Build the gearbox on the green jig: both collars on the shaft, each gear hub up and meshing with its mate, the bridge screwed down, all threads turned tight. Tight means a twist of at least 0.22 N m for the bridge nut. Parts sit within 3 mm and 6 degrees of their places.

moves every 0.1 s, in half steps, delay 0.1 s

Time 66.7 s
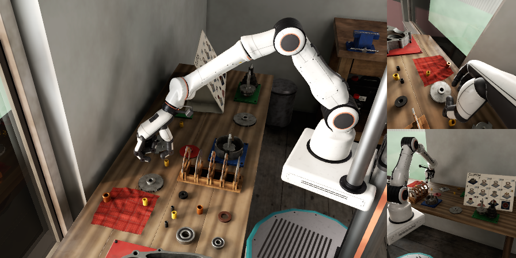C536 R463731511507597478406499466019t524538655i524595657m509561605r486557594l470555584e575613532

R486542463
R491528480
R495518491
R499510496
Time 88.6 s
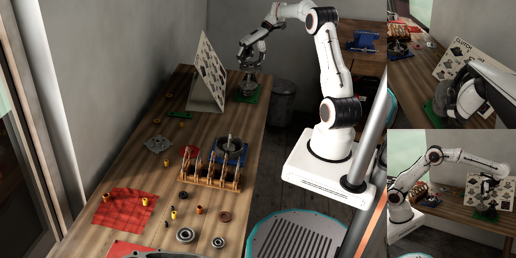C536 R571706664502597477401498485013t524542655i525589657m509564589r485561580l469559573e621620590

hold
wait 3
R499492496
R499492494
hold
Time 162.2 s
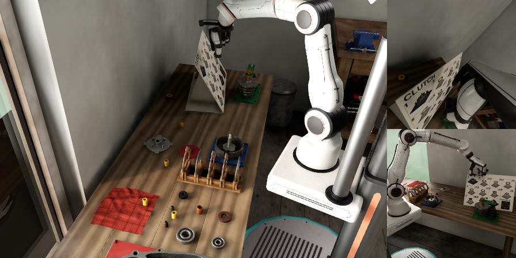C536 R525685655500600502485498599026t523533654i523599656m509562606r486557594l470555585e596598541

hold
hold
hold
hold
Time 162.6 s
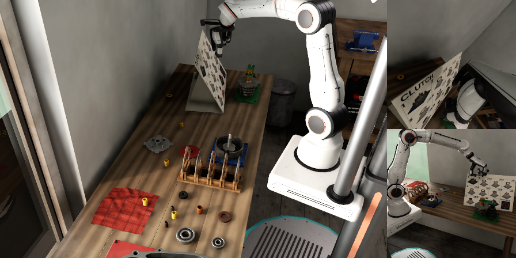C536 R526685656500600501485499599026t523533654i523599656m509562606r486557594l470555585e597598541

R486486498500504500500
R468474497500508500500
R442466494500510500500
R420466491500510500500
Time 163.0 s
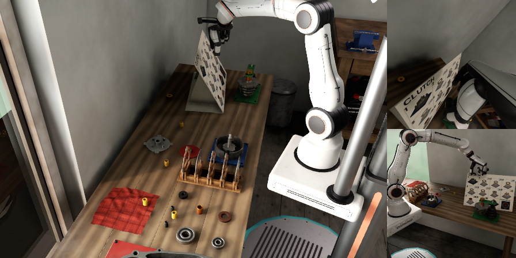C536 R523682656500600501488499599026t523533654i523599656m509562606r486557594l470555585e595599542

R404472490
R400482493
R405502500500496500500
R406522505500492502500
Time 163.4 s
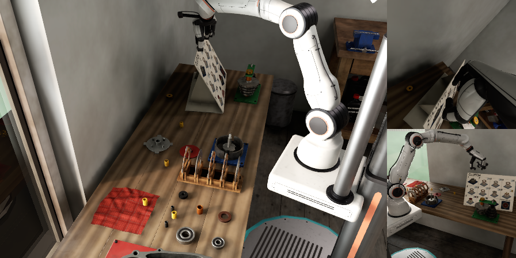C536 R503677654500600501493499600026t523533654i523599656m509562606r486557594l470555585e584605547

R415544510502488502500
R425558514502486502500
R437574516502488502500
R447584513
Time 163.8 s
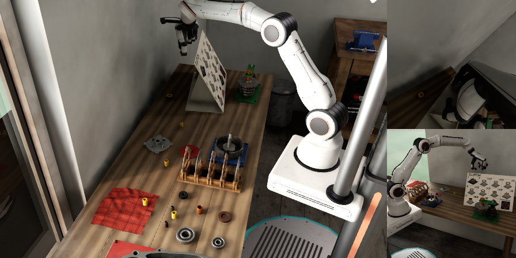C536 R486684656501600501487499599026t523533654i523599656m509562606r486557594l470555585e571616555

R460592512502500502500
R470594511502504502500
R478596511502508502500
R485598508502514502500
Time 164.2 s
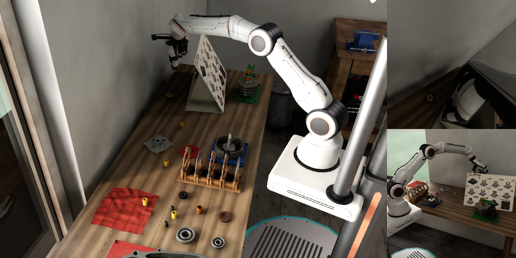C536 R474705659501600501485499599026t523533654i523599656m509562606r486557594l470555585e563627560

R489598506502518502500
R491598503502518502500
R496590501502518502500
R498578502502518500500
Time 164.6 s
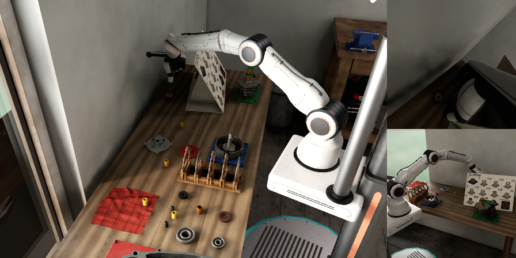C536 R470728660500600501497499600026t523533654i523599656m509562606r486557594l470555585e556639563

R500560500502516500500
R500542498500510500500
R502522498500506500500
R502512498
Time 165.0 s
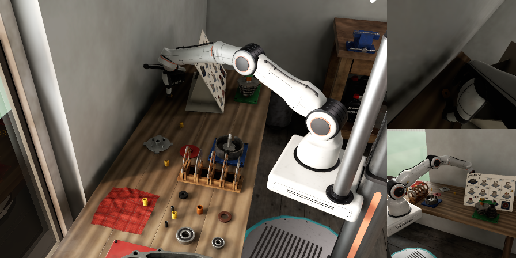C536 R470742661500600502508498600026t523533654i523599656m509562606r486557594l470555585e551649565

R500502500
hold
hold
hold
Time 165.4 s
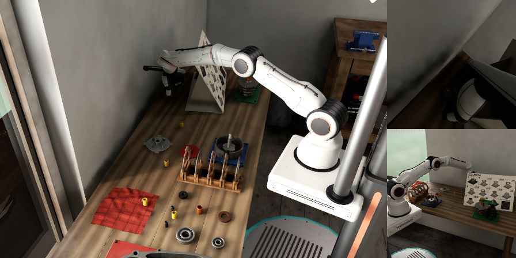C536 R470744661500600502510498600026t523533654i523599656m509562606r486557594l470555585e551650565

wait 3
R500512502
R497528504
R500532502
R500522500
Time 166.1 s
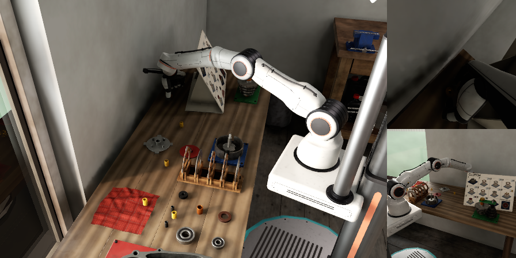C536 R469748661501600501510499600026t523533654i523599656m509562606r486557594l470555585e550653566

R500512500
R500508500
hold
hold
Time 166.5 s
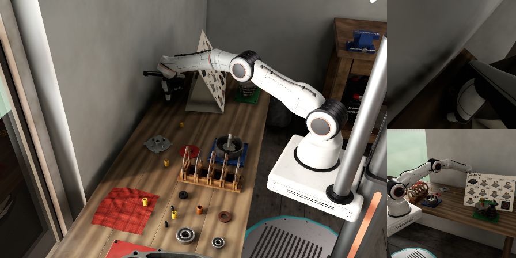C536 R469751662500600501510499600026t523533654i523599656m509562606r486557594l470555585e549656566

hold
R502498498t501504500i500497500
Rt501510500i501492500
Rt501513500i501488500
Rt501507500i501493500
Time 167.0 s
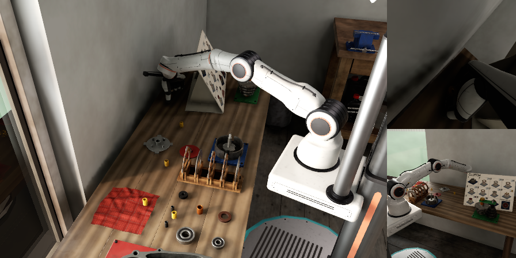C536 R469751662500600502510498600016t524540654i524594657m509562606r486557594l470555585e549656566

Rt500500499i500498498m500500498r500500499l500500499
Rt501507495i502491494m500499495r500500496l500500497
Rt501514493i503485492l501500496
Rm500500495r500500496l501501496
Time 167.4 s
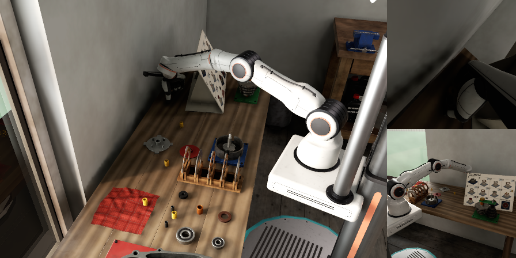C536 R469751661500600501510498600013t524542653i525591655m509562602r486557591l470555582e549656566

Rt502517494i503484494m500500495r500500496l501501496
R502494498r500501496l501501496
R502490498i502483494m500500496r500501496l501501497
R502478498t502518493m500500496r500501496l500501497
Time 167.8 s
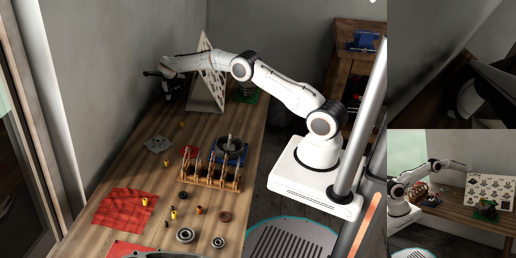C536 R469751661500600502510498600012t524542654i525590656m509561596r486558586l470557577e549655566

R502464498502496500500
R502450500502492500500m500501496r499501496l500501497
R504442501500490500500
R506432501498486500500
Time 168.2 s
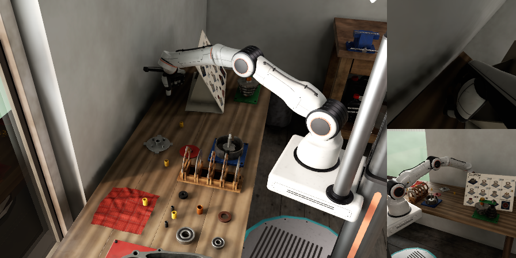C536 R469743662500600502506498600013t524542654i525590656m509562591r486558581l470558574e551650566

R506422501500482500500i503484492m500502498r500502499l500501499
R510408502500482500500
R514402502498480500500
R519400505500480500500
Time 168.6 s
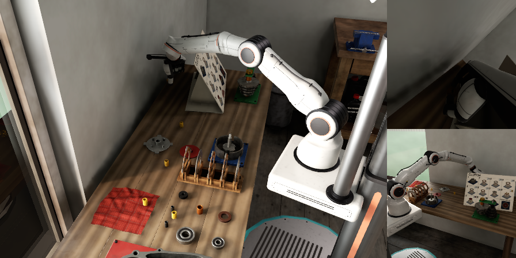C536 R471725662500600502492498600014t524542654i525590656m509564589r486560580l469559573e556639564

R523400508500480502500
R527402509498480502500
R534402514498480500500
R540408515500480500500
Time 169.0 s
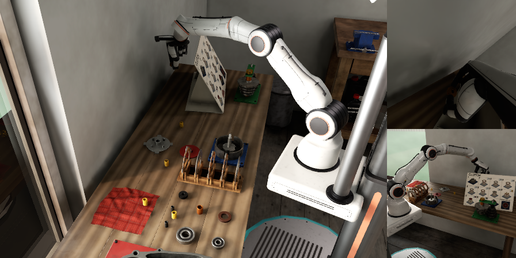C536 R476703664499600502476498597014t524542654i525590656m509565589r486560580l469559573e564628562

R548412518500480500500
R558416518500480500500
R565424521500480500500
R573436522500480500500
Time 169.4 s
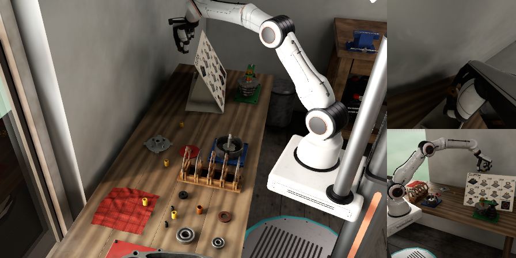C536 R486685668500600502462498592014t524542654i525590656m509565589r486560580l469559573e573619561

R582448522498478500500
R590464521498476500500
R596476520500476500500
R601492517500474500500
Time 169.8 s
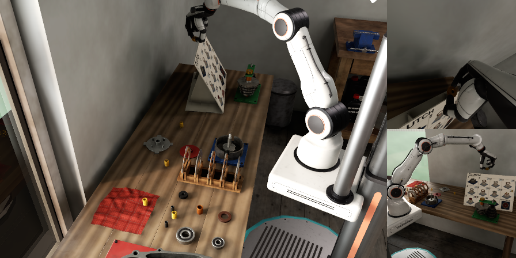C536 R505675674499600502446498584014t524542654i525590656m509565589r486560580l469559573e584613561

R599506512498474500500
R600518511498474500500
R598526508498474500500
R594532508498476500500
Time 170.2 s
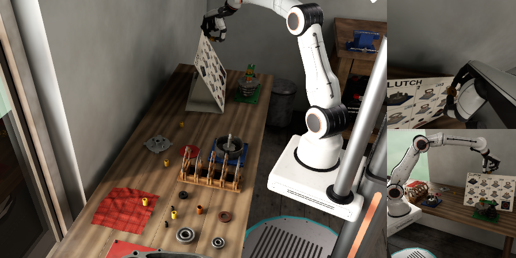C536 R526678677499600502430498572014t524542654i525590656m509565589r486560580l469559573e595608561

R596538506500476500500
R592538505500476500500
R594538506498476498500
R592540507498476498500
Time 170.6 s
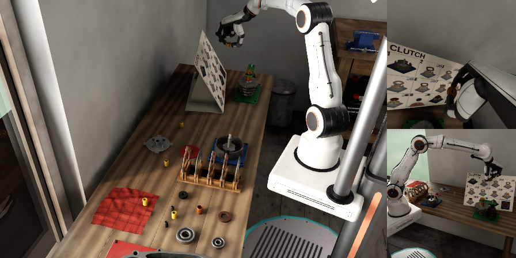C536 R547686679498600502418497558014t524542654i525590656m509565589r486560580l469559573e603607563

R594542508498474500500
R590544509498472500500
R585548512500472498500
R573550512498472498500
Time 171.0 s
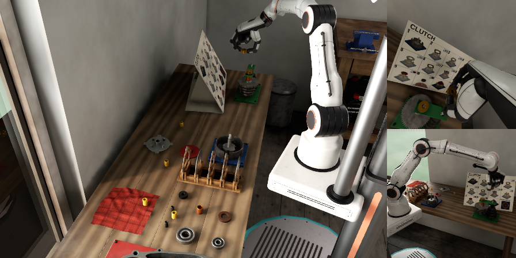C536 R567696681498600501408497540014t524542654i525590656m509565589r486560580l469559573e610611569

R553544511498472498500
R531534509498478498500
R512520504498486500500
R502510500500492500500t503518492i503484493r499501499
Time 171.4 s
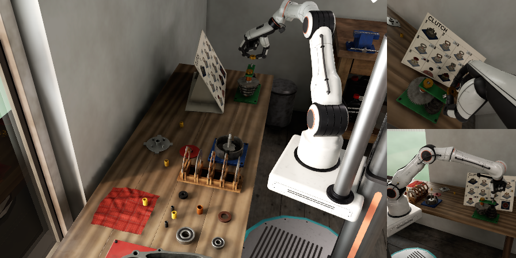C536 R577705684498600500403498522014t524542654i525590656m509565589r486560580l469559573e615620579

R500504498500496498500
R501500496
hold
R500498498
hold
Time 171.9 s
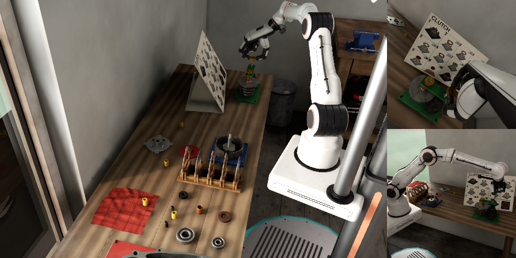C536 R577706684498600500402498519014t525542654i525590656m509565589r485561580l469559572e615622581

hold
hold
hold
R499496496
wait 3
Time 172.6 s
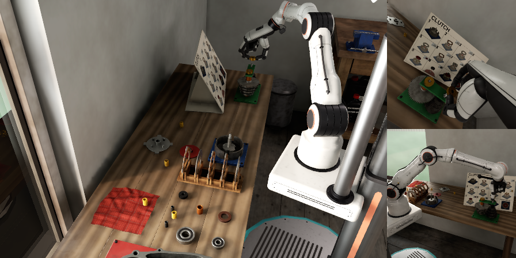C536 R577706684498600500402498519014t525542654i525590656m509565589r485561580l469559572e615622581

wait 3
R500500498502500500500
R500504500504500501500
R500506500506500501500
R500508500506500503500
R498508498506500503500
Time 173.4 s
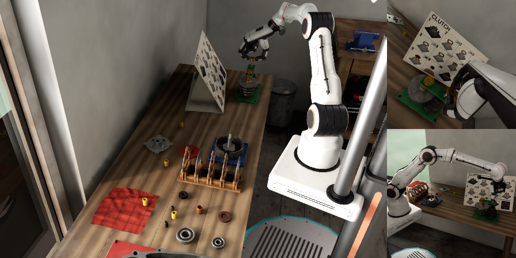C536 R576707684498600503402498519014t525542654i525590656m509565589r485561580l469559572e615621580

R500508498
R498506498502500500500
R500508498502500500500
R500510498
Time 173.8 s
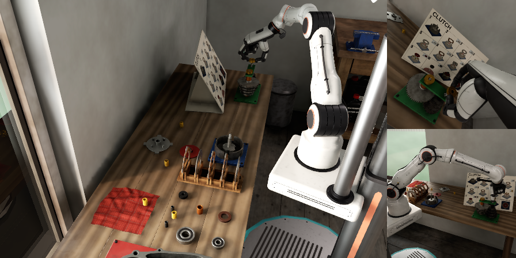C536 R576710685497600505402496519014t525542654i525590656m509565589r485561580l469559572e615620580

R500508498502500500500
R500508498
R500508498
R500510498
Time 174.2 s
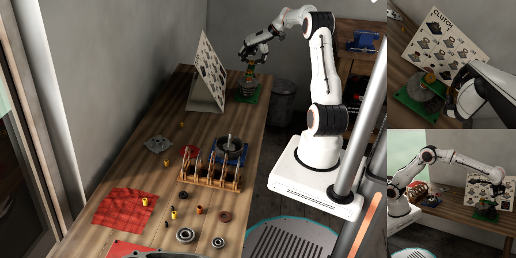C536 R576712685496600506402495519014t525542654i525590656m509565589r485561580l469559572e615621580

R500508498
R500504498
R500496498
hold
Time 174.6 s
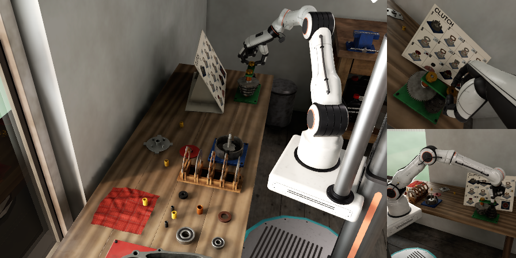C536 R576714685497600506402496519014t525542654i525591656m509565589r485561580l469559572e615621580

hold
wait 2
R501500496494500501500t501511496i502488495
R501502492488500498500t500503499i500497499
R502502488t500499500i500501500
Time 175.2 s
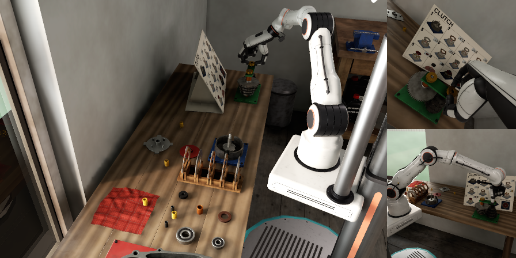C536 R576714685497600504402496519014t525542654i525591657m509565589r485561580l469559572e615622581

R501502484t501498500i500501500
R497502471t500497500i500501500
R498498465t500497500i500502500
R514496476t499493501i499507500m500499504r500499502l500499502
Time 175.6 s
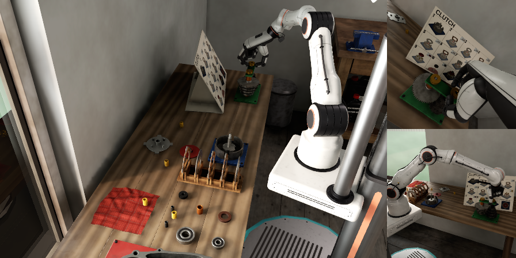C536 R576715680498600501402498519017t525540654i525593657m509565589r485561580l469559572e615621580

R531496497t499495501m500499508r501496505l500500504
R525498518498500502500m500499508r500497509l500499506
R509500532m500500509r500499506l502496506
R519500542i499499499m500499507r500500503l502497505
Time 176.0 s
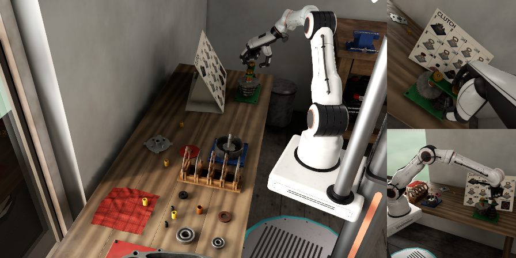C536 R579714681497600500402497519026t524534655i524602657m509563597r486557587l469558578e616620580

R528500539m500499506r500500503l501498504
R489500531i500492498r500500503
R443498515i501489498m500500502r500500503l500500503
R445496489i501495499r500500503
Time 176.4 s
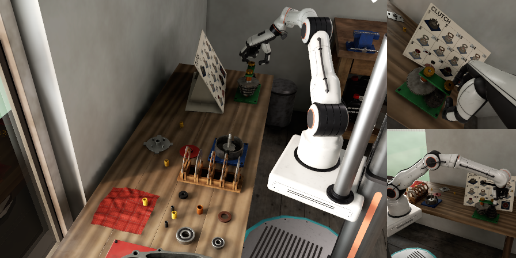C536 R578715689497600499402497519025t524534655i523600656m509562604r486557591l470555583e616628586

R477498466i500501500r500500503
R483498459
R476498460
R514498466t502504499
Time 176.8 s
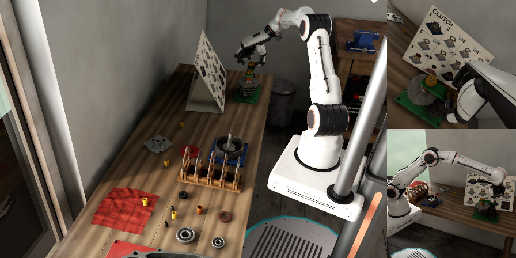C536 R572715683498600500402498520028t523530655i524599656m509562605r486557594l470555584e613624582

R560498480
R556498505
R524498528t499500500
R518500539
